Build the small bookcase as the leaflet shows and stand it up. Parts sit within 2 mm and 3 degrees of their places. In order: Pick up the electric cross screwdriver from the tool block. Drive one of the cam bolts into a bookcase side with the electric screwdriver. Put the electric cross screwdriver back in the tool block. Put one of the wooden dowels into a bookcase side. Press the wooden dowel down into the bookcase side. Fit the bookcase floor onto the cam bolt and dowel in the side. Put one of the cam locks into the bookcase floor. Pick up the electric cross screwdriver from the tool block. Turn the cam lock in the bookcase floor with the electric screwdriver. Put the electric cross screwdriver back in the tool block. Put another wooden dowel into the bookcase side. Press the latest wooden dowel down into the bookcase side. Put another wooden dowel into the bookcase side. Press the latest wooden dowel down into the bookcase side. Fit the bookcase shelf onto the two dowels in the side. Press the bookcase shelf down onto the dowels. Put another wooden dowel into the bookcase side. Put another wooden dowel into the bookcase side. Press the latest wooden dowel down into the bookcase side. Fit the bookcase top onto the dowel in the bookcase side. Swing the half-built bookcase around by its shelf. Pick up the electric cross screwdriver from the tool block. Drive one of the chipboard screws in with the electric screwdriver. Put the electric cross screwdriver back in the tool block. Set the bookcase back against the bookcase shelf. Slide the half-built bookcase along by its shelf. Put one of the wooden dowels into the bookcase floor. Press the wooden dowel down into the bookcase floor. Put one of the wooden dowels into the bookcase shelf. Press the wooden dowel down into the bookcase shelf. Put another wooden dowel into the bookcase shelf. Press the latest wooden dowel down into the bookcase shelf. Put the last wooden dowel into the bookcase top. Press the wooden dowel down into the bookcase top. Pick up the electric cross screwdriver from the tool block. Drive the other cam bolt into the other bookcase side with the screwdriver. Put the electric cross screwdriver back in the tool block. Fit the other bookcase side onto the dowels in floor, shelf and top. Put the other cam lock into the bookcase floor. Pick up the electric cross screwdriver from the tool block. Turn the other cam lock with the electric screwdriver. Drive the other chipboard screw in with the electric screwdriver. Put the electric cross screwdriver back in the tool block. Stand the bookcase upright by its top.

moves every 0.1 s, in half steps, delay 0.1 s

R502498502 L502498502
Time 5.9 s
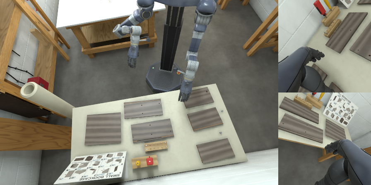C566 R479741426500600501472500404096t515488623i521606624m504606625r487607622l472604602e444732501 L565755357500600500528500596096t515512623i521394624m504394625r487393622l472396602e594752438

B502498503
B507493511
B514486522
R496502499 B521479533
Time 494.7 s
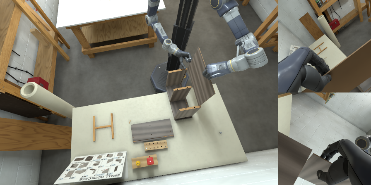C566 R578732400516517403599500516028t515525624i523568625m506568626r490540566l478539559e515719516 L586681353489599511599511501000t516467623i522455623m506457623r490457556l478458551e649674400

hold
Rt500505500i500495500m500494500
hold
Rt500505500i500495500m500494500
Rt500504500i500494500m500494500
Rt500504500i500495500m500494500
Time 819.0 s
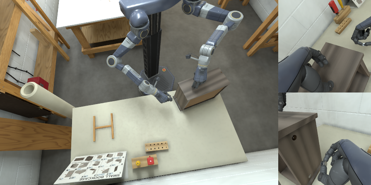C566 R543769355559577523551486415003t518534606i519558608m506545566r490542558l479541553e439720413 L584732367500600500520500598044t515483624i524424625m507423625r490460566l478461560e644678451

R482532498477488527500
R482532498477488527500
R482534498477488527500
R482534498477488525500
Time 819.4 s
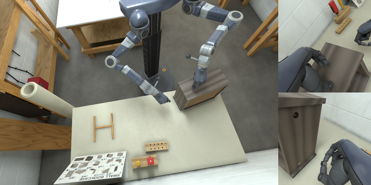C566 R538777354540591513562484423003t518534606i519558608m506545566r490542558l479541553e438715408 L584732367500600500520500598044t515483624i524424625m507423625r490460566l478461560e644678451

R482534498477488525500
R484534498477486525500
R482534500477486525500
R482536498477486525500
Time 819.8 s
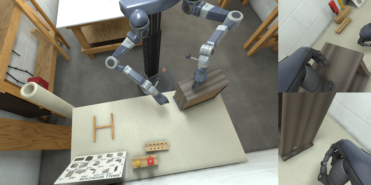C566 R533785352521598500572485433003t518534606i519558608m506545566r490542558l479541553e439716408 L584732367500600500520500598044t515483624i524424625m507423625r490460566l478461560e644678451

R482536498477484525500
R482536498477484525500
R482534500477484525500
R480536501477484523500
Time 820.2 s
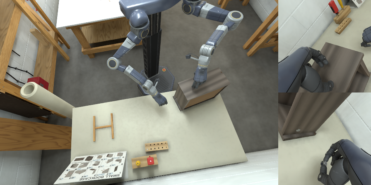C566 R528793351503599485582489444003t518534606i519558608m506545566r490542558l479541553e441720410 L584732367500600500520500598044t515483624i524424625m507423625r490460566l478461560e644678451

R480536499477482523500
R482536498477482523500
R482534500479482521500
R482532500482484519500
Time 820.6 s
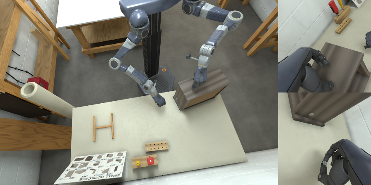C566 R524801350490594468590496457003t518534606i519558608m506545566r490542558l479541553e443725413 L584732367500600500520500598044t515483624i524424625m507423625r490460566l478461560e644678451

R488526502486488514500
R494520501491494509500
R496516503497498504500
R498516502
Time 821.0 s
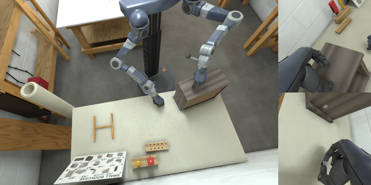C566 R521806349484591461593500463003t518534606i519558608m506545566r490542558l479541553e444727415 L584732367500600500520500598044t515483624i524424625m507423625r490460566l478461560e644678451

R500516502
R500514502
R500508502
hold
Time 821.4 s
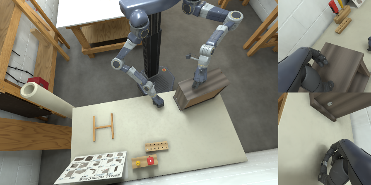C566 R521810349485591461593500463003t518534606i519558608m506545566r490542558l479541553e446729416 L584732367500600500520500598044t515483624i524424625m507423625r490460566l478461560e644678451

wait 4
R500496500
hold
hold
hold
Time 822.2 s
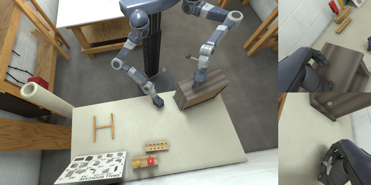C566 R521809349485591461593500463003t518534606i519558608m506545566r490542558l479541553e446729416 L584732367500600500520500598044t515483624i524424625m507423625r490460566l478461560e644678451

R500500502t500501499i500498499
Rt499500500i500499500
R500500502t500498500i500501500
Rt500497501i500503500
Rt500496500i500504500
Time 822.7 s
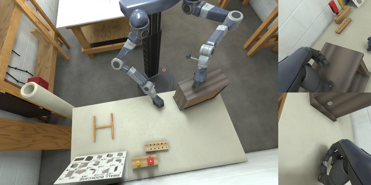C566 R521810349485591461593500463006t518532607i519560608m506545566r490542558l479541553e446729416 L584732367500600500520500598044t515483624i524424625m507423625r490460566l478461560e644678451

Rt500494500i499507500m500500502r500500502l500500502
R501494504t500497500m500499505r500498503l500498503
R501488504m500500506r500497504l501498503
R500484502t499500500m500500505r500498504l501498503
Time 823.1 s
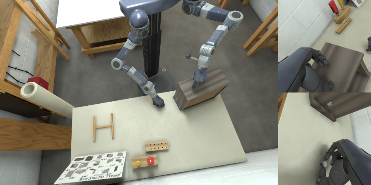C566 R521809349485591461593500463013t518527607i518566608m506544570r490540561l479539556e445728416 L584732367500600500520500598044t515483624i524424625m507423625r490460566l478461560e644678451

R500482502m500500504l500500502
R500484502508500497500r500500502l500500502
R501488504517498494500r500500502
R501490504521498491500l500500502
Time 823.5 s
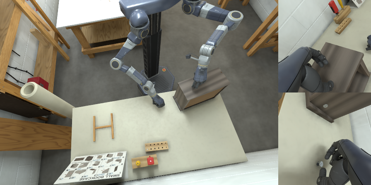C566 R522806350487593467593500464013t517527607i518567608m506544574r490539564l479539558e443722410 L584732367500600499520500598044t515483624i524424625m507423625r490460566l478461560e644678451

R501490504519500491500r500501501
R500492502512500496500r500501501
R500496502504500499500
hold
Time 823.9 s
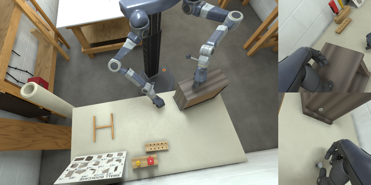C566 R522805350490596475593500464013t517527607i518567608m506544574r490540566l479539560e443713401 L584732367500600500520500598044t515483624i524424625m507423625r490460566l478461560e644678451

hold
hold
hold
R500504502
R500512500
